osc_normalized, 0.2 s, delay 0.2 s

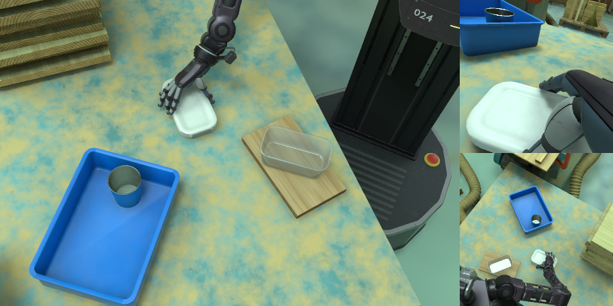R 283 -444 570, 37 33 -87, 71 -71 3, 81, tips 6 -11 102, 18 97 101, 3 99 105, -13 114 89, -32 105 70. Camera 993 -64 1719, -47 -18 -86, -43 90 5

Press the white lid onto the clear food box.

[0.046, 0.150, 0.165, -0.007, -0.014, 0.175, -0.91, 0.000, 0.000, 0.000, 0.003, -0.008, 0.008, -0.002, -0.007, 0.001, 0.000, 0.000, 0.000, 0.000, 0.000, 0.000]
